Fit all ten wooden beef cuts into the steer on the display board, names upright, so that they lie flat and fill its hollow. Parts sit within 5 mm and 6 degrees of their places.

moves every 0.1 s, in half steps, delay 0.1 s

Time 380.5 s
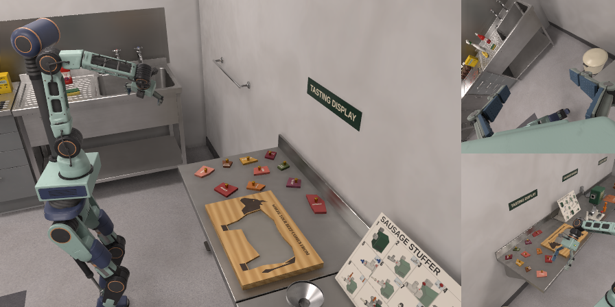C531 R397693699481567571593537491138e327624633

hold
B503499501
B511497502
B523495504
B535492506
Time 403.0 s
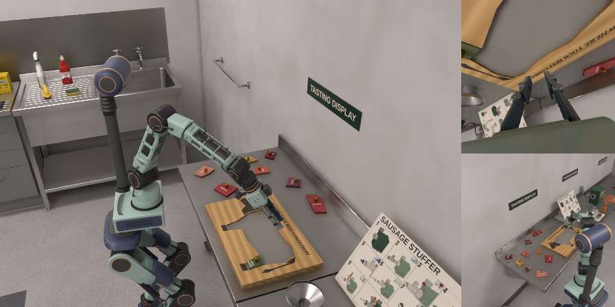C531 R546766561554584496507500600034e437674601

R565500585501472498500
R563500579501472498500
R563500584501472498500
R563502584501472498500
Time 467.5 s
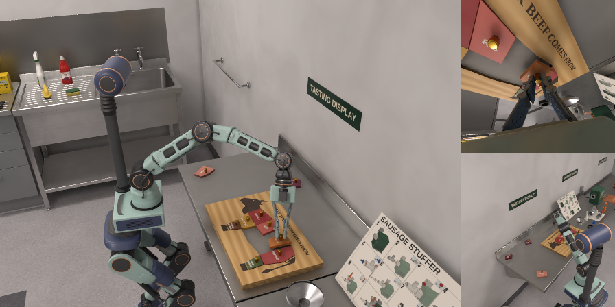C531 R545774548493586450599500485015e473699623

hold
R500500500
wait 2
R500502500
R501506498500502500500
R501510498
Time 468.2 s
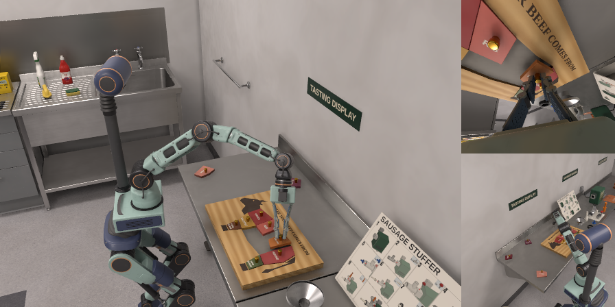C531 R545775548492586450599500484015e473700623

R500510500
R500512500
R502514501
R503514499
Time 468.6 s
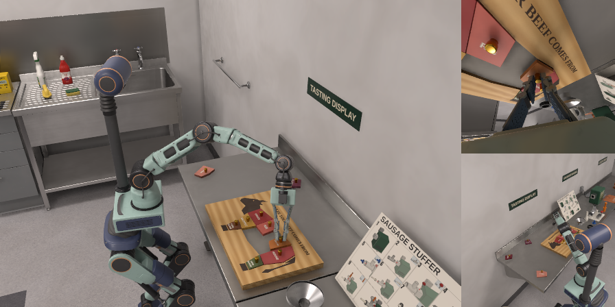C531 R546778548492586450599500484015e474701623

R503508499
R503504499
hold
hold
R500502500500500500519
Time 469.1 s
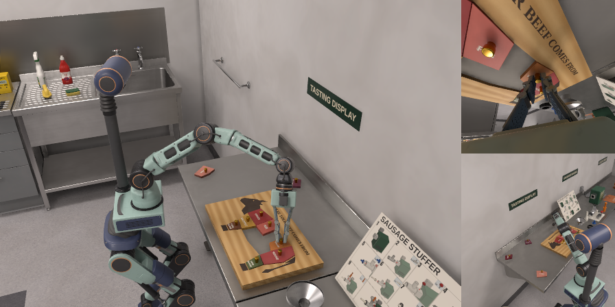C531 R546779548492586450599500484015e475702623

hold
hold
hold
hold
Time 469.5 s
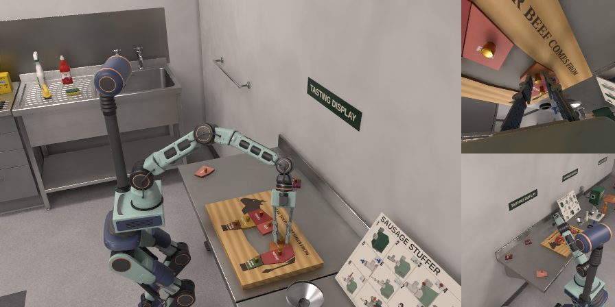C531 R546779548492586450599500484034e475702623

hold
R500494500
R500488500
R501478503500498500500
R499466506500496500500
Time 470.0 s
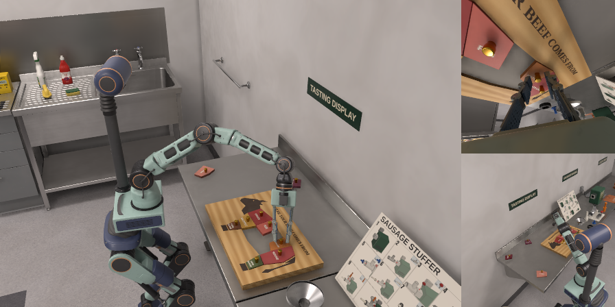C531 R546778548492586450599500484034e474701623

R499458518500490500500
R499456530500482500500
R501462544500476500500
R498474556500470500500
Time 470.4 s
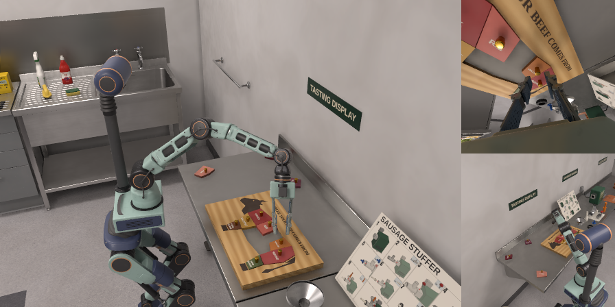C531 R546769553498586449600499494034e468693627

R499486564500464500500
R498494565500464500500
R500498566500464500500
R499500568500462500500
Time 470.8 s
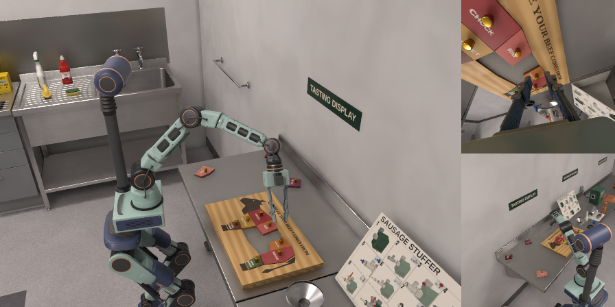C531 R546766567511586450598499521034e457683633

R500500566500462500500
R499500564500464500500
R499500564500464500500
R500500566500464500500
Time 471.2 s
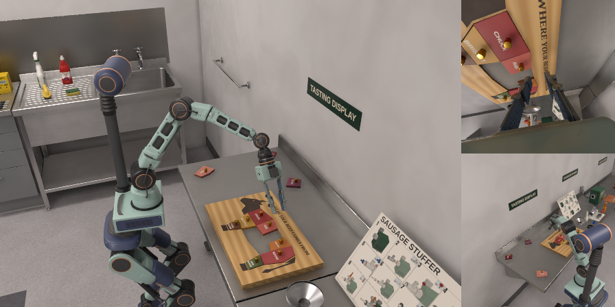C531 R545766581525586455588499548034e446676635

R501500564500464500500
R499500564500464500500
R499500564500462500500
R499500564502462501500
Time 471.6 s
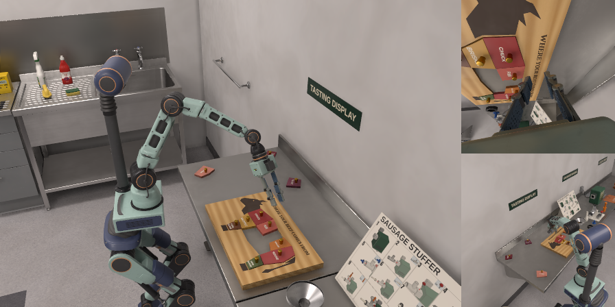C531 R545766596537585464571500571034e438671635

R500500562502464501500
R501500563500464500500
R501500564500462500500
R501500563500464500500
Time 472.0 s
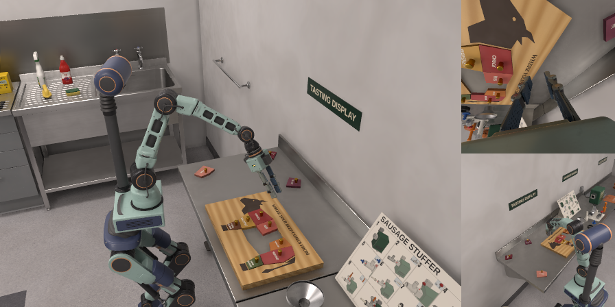C531 R545766608545585474551500586034e434669633

R501500563500462500500
R501500564502462501500
R501500563502462501500
R503500564500462500500
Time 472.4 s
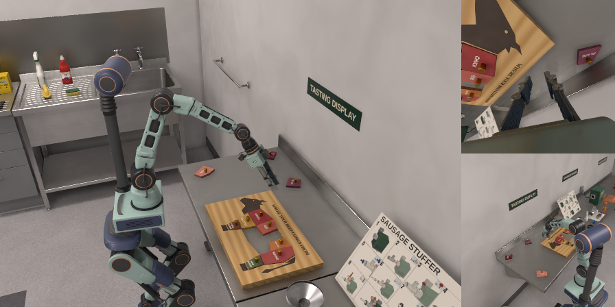C531 R545766624551586489521500598034e430668631

R503500564500464500500
R501500563501464498500
R501500563501462498500
R503500564502462501500
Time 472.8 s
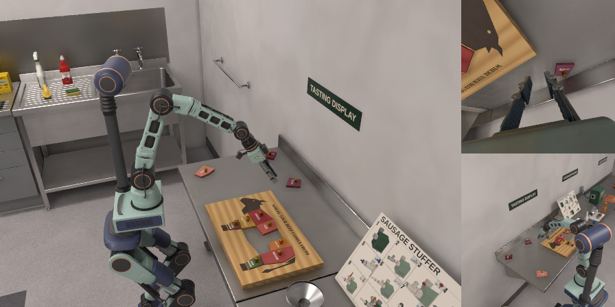C531 R546766638552585504493500600034e430668629

R505500565502462501500
R502500565500462500500
R501498563500462500500
R503500564501460498500
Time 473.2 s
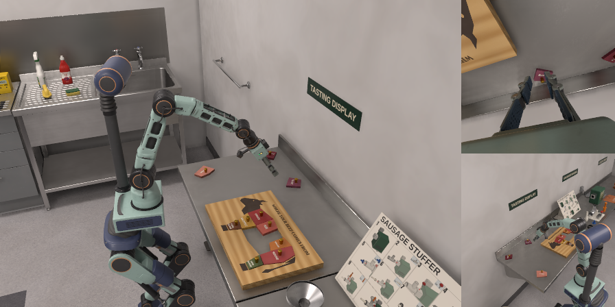C531 R547766652548586518465500594034e434669627

R506500563501462498500
R505500565502462501500
R505500565502462501500
R504500562501462498500
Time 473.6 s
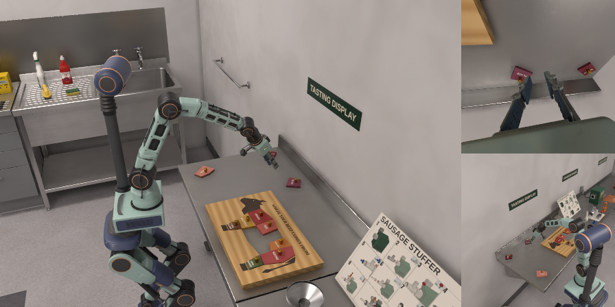C531 R548766666541585532439499579034e441672625

R503500564501464498500
R505500565500464500500
R506500563500464500500
R506500563503464499500
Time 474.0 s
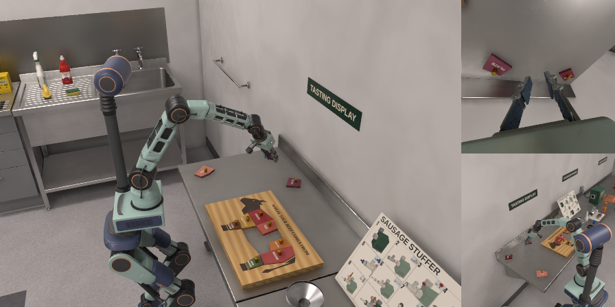C531 R549766680531585542420500559034e449677625

R507500566503462499500
R507500566500462500500
R504502566500462500500
R505504565501464498500
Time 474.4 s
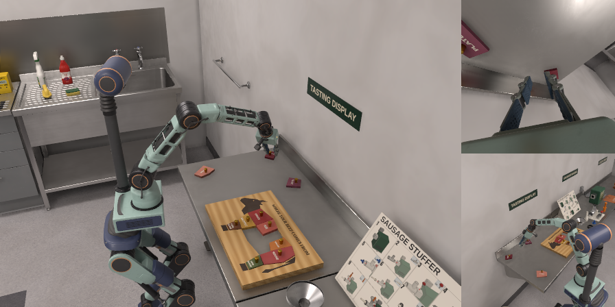C531 R550766695517585549406499534034e461686628

R507512566503464499500
R507524566503464499500
R508532564501464498500
R505532560500466500500
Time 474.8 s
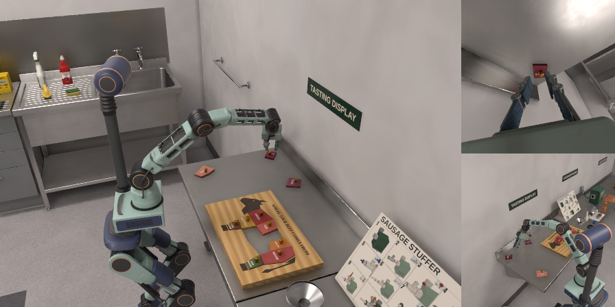C531 R551770709503585553400499506034e473699635

R504526550500472500500
R505522537501482498500
R502514522503490499500
R501510510502494501500
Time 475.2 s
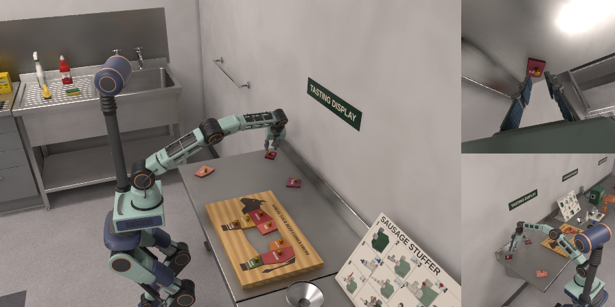C531 R552775719493585552401500487034e479711643

hold
R500502500
hold
hold
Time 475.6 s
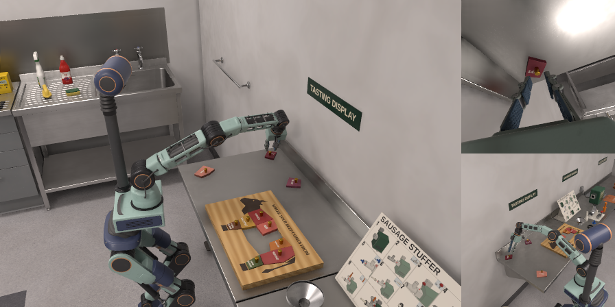C531 R552776720492585553401499486034e480713643

hold
R499508506
R498518512
R498526515
R499528513
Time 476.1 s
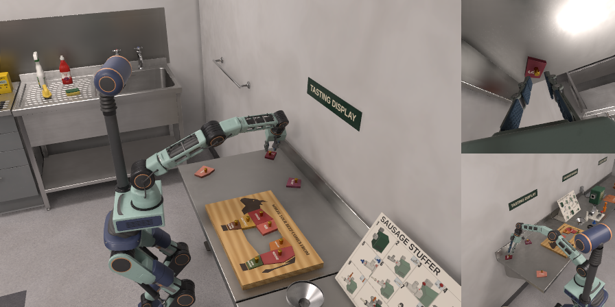C531 R552778721492585553401499486034e480713644

R499528511
R499522506
R499512502
R500506500
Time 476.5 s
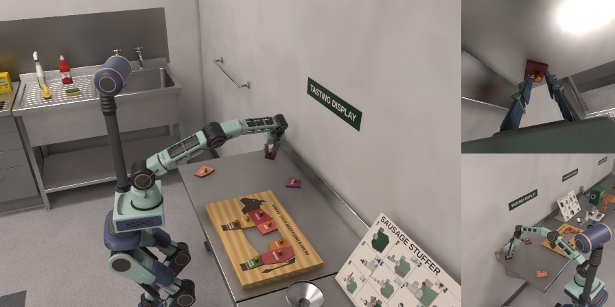C531 R552784723492585553401499486034e481715645

hold
hold
R500500500501500498474
hold
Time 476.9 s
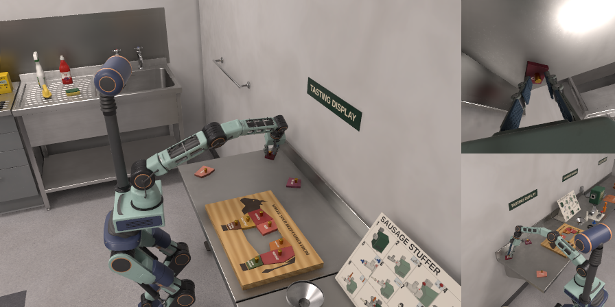C531 R552785723492585553401499486034e480715644

hold
hold
hold
hold
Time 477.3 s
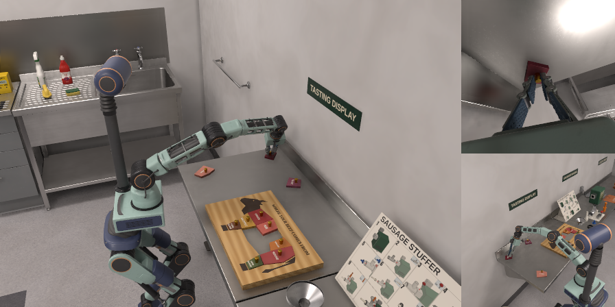C531 R552785723492584553401500486015e480715644

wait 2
R500490500
R501480498
R498464495500504500500
R497452489500508500500
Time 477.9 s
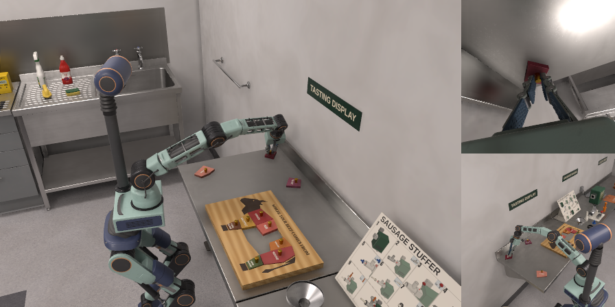C531 R552782723492585553401500486015e480713644

R496440475500514500500
R495440463499524502500
R493444450499532502500
R491454442500538500500
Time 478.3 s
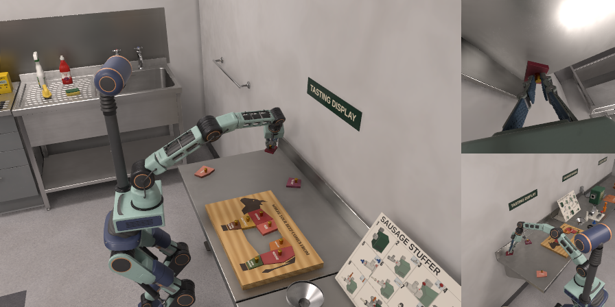C531 R551771718498585553400500498015e475703639

R491470438500540500500
R492486436499542502500
R492496436499544502500
R491498435500542500500
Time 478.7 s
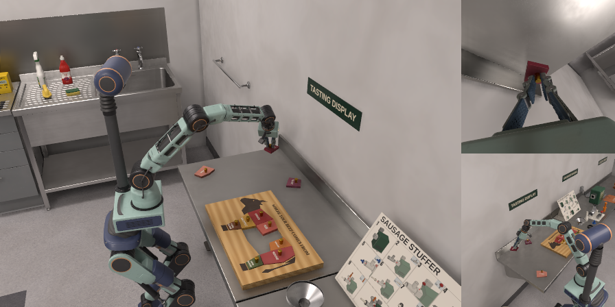C531 R549764703517585551405499532015e458684629

R492500436500542500500
R491500438499542502500
R493500439499542502500
R493500439497544501500
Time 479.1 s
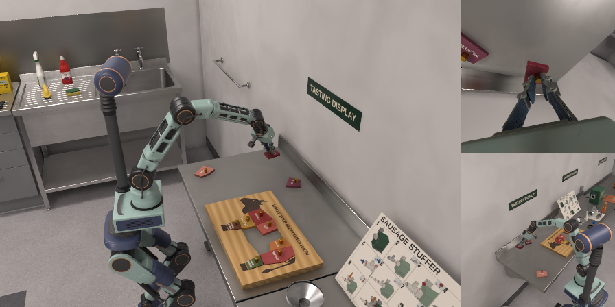C531 R547764689532584543421499561015e446675628

R491500438497544501500
R492500441500542500500
R493500439500542500500
R495500440500542500500
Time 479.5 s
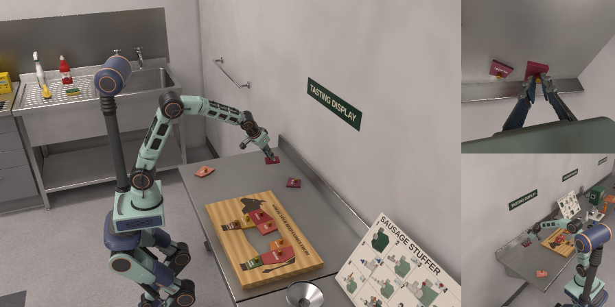C531 R546764675544584530445499583015e436670630

R493500439500544500500
R493500439499544502500
R495500440497544501500
R496500438497544501500
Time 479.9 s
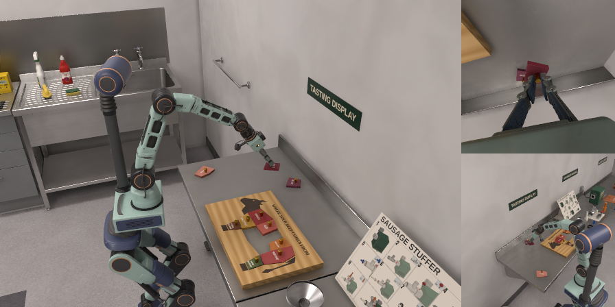C531 R544764663551584516471499596015e431668632

R496498438500544500500
R496500438500544500500
R496502438500544500500
R498500439500544500500
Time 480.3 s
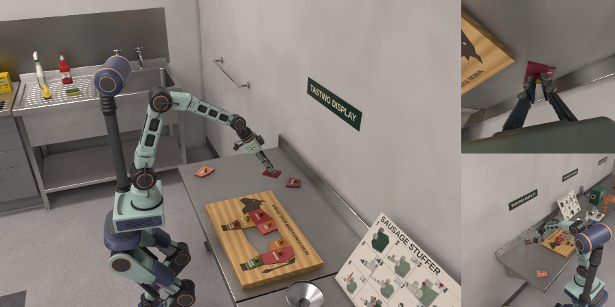C531 R543764650554584499503499600015e428667635

R497500441500544500500
R497500441498544499500
R498500439498544499500
R499500437500544500500
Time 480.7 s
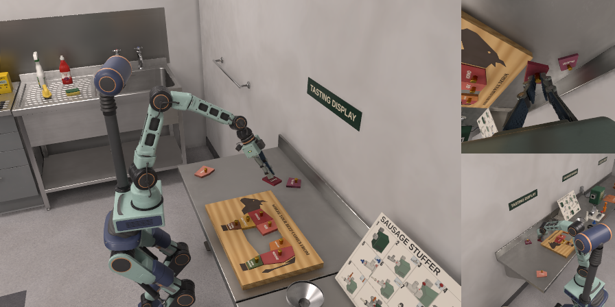C531 R543764637550584481535499594015e428668638

R499500437500544500500
R498500439500542500500
R498500439500544500500
R498500439499544502500
